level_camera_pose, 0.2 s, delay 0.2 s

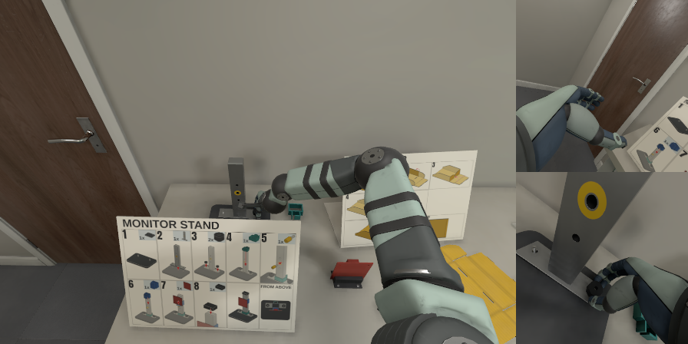R -3 658 520, -26 97 1, 8 1 100, 22, tips 8 21 104, 20 55 105, 5 54 105, -9 36 47. L -368 559 -17, 22 11 97, 97 5 -23, 71, tips 13 3 104, 18 -81 105, 4 -82 105, -10 -82 103. Base. Head -28 42. Camera 698, 0 67 74, 100 0 0
R499664380474597501508501600022t500500500i500500500m500500500r500500500 L408640246522511597597505477071t500500500i500500500m500500500r500500500 B500500500 E500500

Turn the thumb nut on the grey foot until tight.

R499665380474597501508501600034t504493500i500507500m500509500r500499504 L408640246522511597597505477072m499499500
